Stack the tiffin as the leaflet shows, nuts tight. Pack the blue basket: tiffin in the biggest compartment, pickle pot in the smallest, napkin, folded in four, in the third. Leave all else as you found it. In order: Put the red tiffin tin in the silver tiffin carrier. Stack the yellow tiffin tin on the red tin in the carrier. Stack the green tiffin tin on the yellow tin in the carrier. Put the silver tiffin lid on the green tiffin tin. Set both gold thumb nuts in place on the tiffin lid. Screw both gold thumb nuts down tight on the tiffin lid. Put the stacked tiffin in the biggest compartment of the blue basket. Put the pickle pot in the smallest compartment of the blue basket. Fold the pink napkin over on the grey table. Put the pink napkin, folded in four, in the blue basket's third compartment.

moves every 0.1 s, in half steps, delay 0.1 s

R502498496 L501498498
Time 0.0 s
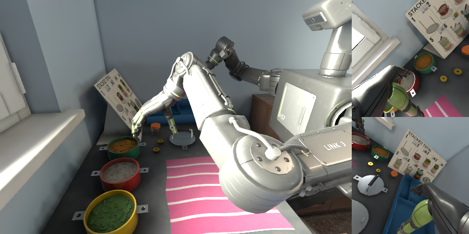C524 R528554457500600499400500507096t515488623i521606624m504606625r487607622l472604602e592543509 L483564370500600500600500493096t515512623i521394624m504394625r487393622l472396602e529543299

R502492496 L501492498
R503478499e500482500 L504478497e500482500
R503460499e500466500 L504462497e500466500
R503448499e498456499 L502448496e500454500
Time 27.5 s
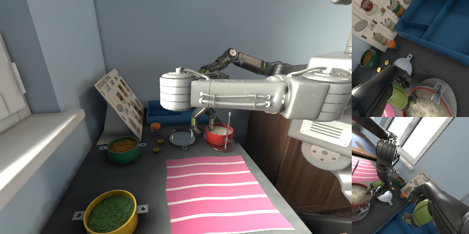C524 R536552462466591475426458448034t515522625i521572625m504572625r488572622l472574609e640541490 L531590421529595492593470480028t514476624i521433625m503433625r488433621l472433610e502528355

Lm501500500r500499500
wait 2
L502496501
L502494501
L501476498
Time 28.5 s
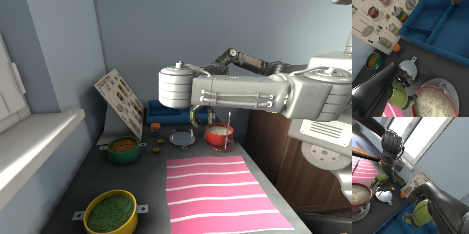C524 R536552463465591475426458448034t515522625i521572625m504572625r488572622l472574609e640541490 L528580418528596491592470476027t515475625i521433625m504432625r487432621l473430610e501524351

L425484410500532500500
L422494406500534500500
L423498409501534503500
L425498410501534503500
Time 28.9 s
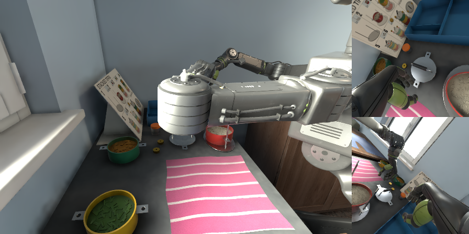C524 R536552462466591475426458448034t515522625i521572625m504572625r488572622l472574609e640541490 L511577398525596485584471455027t515475625i521433625m504432625r487432621l473430610e504525322

L423496409501534503500
L423496409502534501500
L423496409502534501500
L425496410501534503500
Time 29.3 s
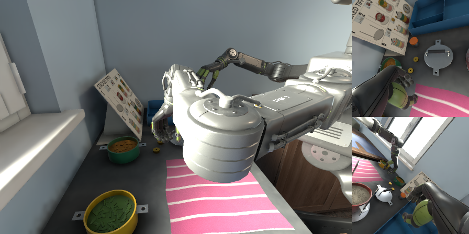C524 R536552462466591475426458448034t515522625i521572625m504572625r488572622l472574609e640541490 L494577378520596481571472435027t515475625i521433625m504432625r487432621l473430610e514527299

L423496409501534503500
L423496409502534501500e531508466
Re498500499 L423496409502534501500e522510477
L423496409501534503500
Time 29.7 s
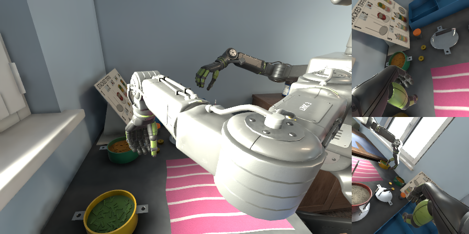C524 R536552462466591475426458448034t515522625i521572625m504572625r488572622l472574609e640542490 L477577359515596478553474419027t515475625i521433625m504432625r487432621l473430610e523528288

L424494412503534504500
L433498418501530503500
L443500429501526503500
L461508451499520502500
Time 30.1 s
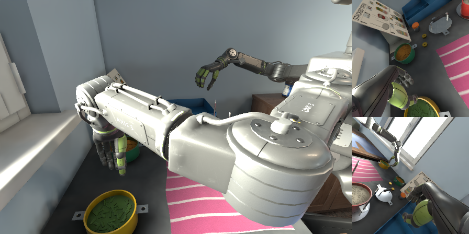C524 R536552462466591475426458448034t515522625i521572625m504572625r488572622l472574609e640542490 L461576340509597477534476409027t515475625i521433625m504432625r487432621l473430610e524529287

L478514472500512500500
L491512487
L498502495499502502500
hold
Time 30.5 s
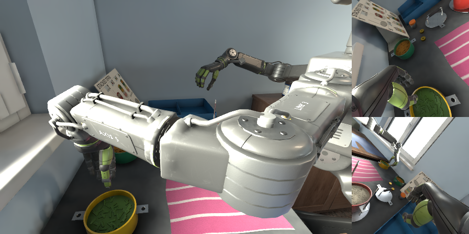C524 R536552462466591475426458448034t515522625i521572625m504572625r488572622l472574609e640542490 L456579334507597477527476407027t515475625i521433625m504432625r487432621l473430610e522528289

L504496502
hold
hold
hold
L504524500500498500500t500493500i500505500m500505500r500504500l500505500
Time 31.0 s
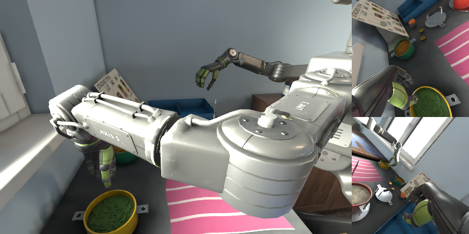C524 R536552462466591475426458448034t515522625i521572625m504572625r488572622l472574609e640542490 L456579334506597477526476407027t515475625i521433625m504432625r487432621l473430610e522528289

L504548500500494500500
L504552500t500494500i500505500m500505500r500505500l500505500
L504540502t500494500i500506500m500505500r500505500l500506500
L504522502t500494500i500505500m500505500r500505500l500506500
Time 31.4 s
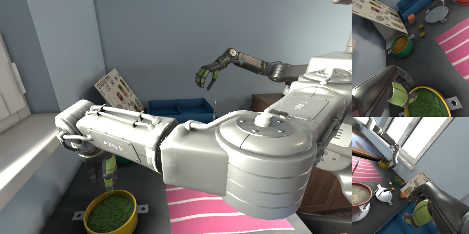C524 R536552462466591475426458448034t515522625i521572625m504572625r488572622l472574609e640542490 L456587334507597476529475407016t515468625i521437626m504437625r487436621l473435610e522529288

Lt500494500i500506500m500506500r500505500l500506500
Lt500494500i500506500m500506500r500505500l500506500
Lt500499500i500506500m500506500r500505500l500506500
Lt500497499m500503500r500506500l500506499
